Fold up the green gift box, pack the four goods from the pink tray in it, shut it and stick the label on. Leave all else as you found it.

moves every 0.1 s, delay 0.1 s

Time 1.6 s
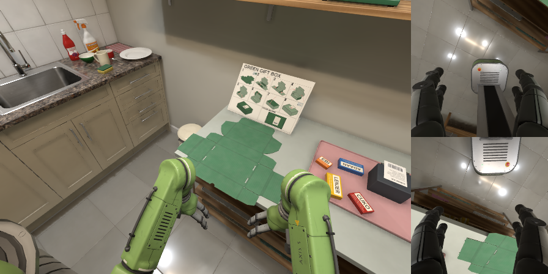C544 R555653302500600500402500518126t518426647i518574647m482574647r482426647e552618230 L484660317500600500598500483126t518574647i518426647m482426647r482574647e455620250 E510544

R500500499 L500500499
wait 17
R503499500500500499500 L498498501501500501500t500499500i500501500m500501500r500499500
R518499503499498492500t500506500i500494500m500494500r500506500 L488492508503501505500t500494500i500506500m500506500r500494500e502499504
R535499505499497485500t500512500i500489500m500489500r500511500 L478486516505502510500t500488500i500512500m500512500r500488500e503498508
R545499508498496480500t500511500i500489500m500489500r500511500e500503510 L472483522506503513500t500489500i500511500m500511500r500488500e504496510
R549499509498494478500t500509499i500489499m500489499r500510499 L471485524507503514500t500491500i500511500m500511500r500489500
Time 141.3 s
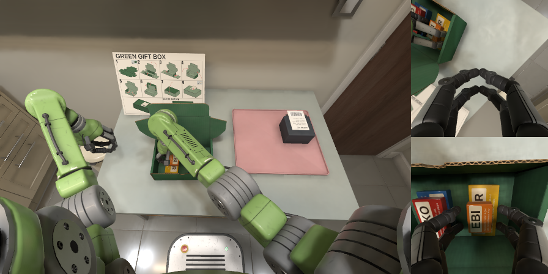C557 R468683340500600500400500500066t519459646i518541646m482541646r482459646e518611282 L411653339522597508416523451000t519506646i518493646m482493646r482506646e437606269 E500557

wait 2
R501497499
R501487499
R502474499
R505461499e503490499
R511455499
R522459499499502500500
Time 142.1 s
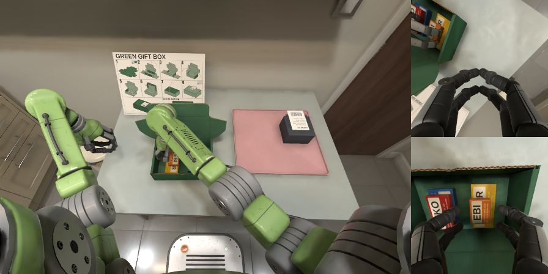C557 R469671340499600500400499500066t519459646i518541646m482541646r482459646e520608281 L411653339522597508416523451000t519506646i518493646m482493646r482506646e438606269 E500557

R533469499499506501500
R545481498498509502500
R554489498498511503500
R558494498498513503500
R558494498498513503500e528509485 Le500499501
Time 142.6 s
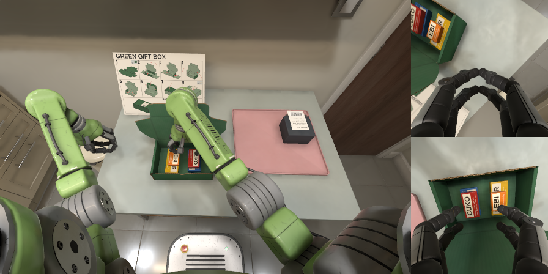C557 R489659339495600499401495513066t519459646i518541646m482541646r482459646e534606274 L411653339522597508416523451000t519506646i518493646m482493646r482506646e437606269 E500557

R558494497498513503500e526512487 Le500498501
R558494497498512503500
R558494498498512503500
R558495498498513503500
R558495500498513503500
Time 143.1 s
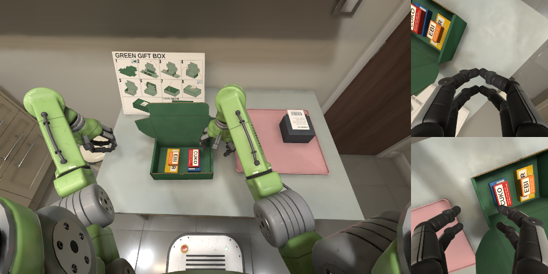C557 R518655339488599499407489535066t519459646i518541646m482541646r482459646e546608266 L411652339522597508416523451000t519506646i518493646m482493646r482506646e437605269 E500557

R556494502498512503500
R554494509498511503500
R552494516498511502500
R550494523498511502500
R548494527499510502500
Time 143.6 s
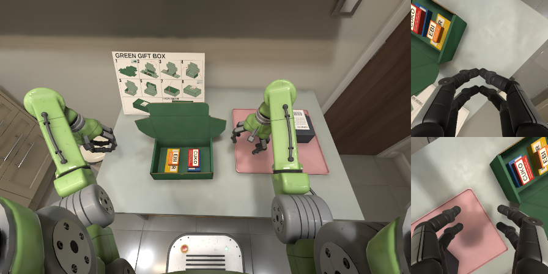C557 R546652344481598498417485554066t519459646i518541646m482541646r482459646e553605271 L411652339522597508416523451000t519506646i518493646m482493646r482506646e437605269 E500557

R547494530499510502500
R544494529500509502500
R528495518500506501500
R511498506
R501499499501501499500
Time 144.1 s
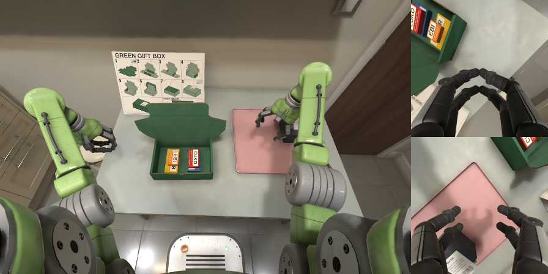C557 R565650356477597499427483566066t519459646i518541646m482541646r482459646e560600282 L411652339522597508416523451000t519506646i518493646m482493646r482506646e437605269 E500557

hold
hold
hold
R500500500 B494507501
B485519502
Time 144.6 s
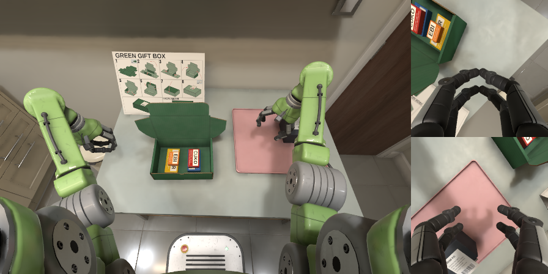C557 R565649356478597500427483566066t519459646i518541646m482541646r482459646e560601282 L411652339522597508416523451000t519506646i518493646m482493646r482506646e436605268 E500557

B475532503
B469539504
B467541504
B471535504
B480525502
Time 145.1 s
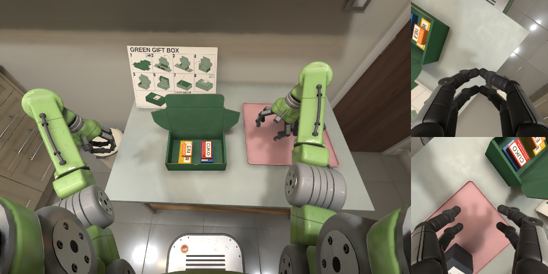C557 R565649356478598500427483566066t519459646i518541646m482541646r482459646e560601282 L411652339522597508416523451000t519506646i518493646m482493646r482506646e437605268 E500557

B491511501
hold
Li500504498
hold
hold
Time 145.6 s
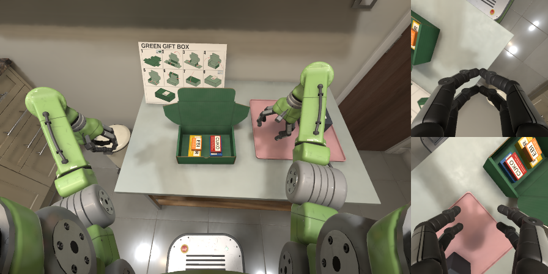C558 R565650356477597499427483566066t519459646i518541646m482541646r482459646e559601281 L411652339521597508416522451000t519506646i518493646m482493646r482506646e436605268 E500557

hold
hold
hold
hold
hold
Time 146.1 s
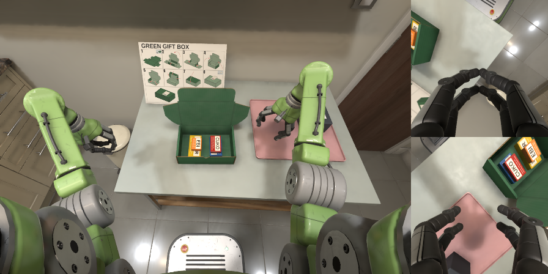C557 R565649356478598500427483566066t519459646i518541646m482541646r482459646e561601283 L411652339522597508416523451000t519506646i518493646m482493646r482506646e438605270 E500557

hold
R500498500500502501500t500505500i500495500m500495500r500505500 L515483505501493500500i500503499e505499499
R499498501499503502500 L530467511502485499500e510497499
R500498502499504503500t500505500i500495500m500495500r500505500 L538460515503481499500e512496500
R501499503499504503500t500505500i500495500m500495500r500505500 L540461516502481499500e511497503
